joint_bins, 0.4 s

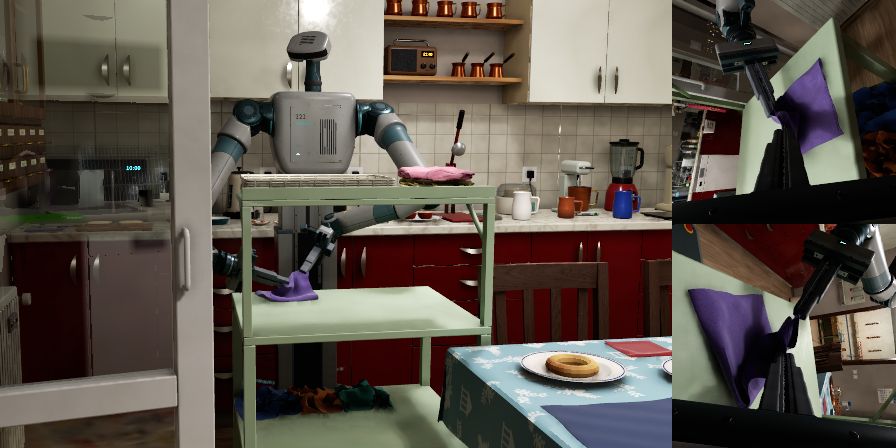R joints 28 30 -31 62 -70 87 -171, 559 -174 853, -16 93 -34, 28 38 88, 2. L joints 58 14 -123 115 -23 -76 38, 483 -103 872, 72 -51 -46, -59 -11 -80, 2. Torso joints 839. Base. Camera 2793 -467 1301, -97 20 -12, 20 98 1

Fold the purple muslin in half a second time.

116 138 135 146 132 119 136 3 128 128 128 128 128 128 128 0 128 128 128 128
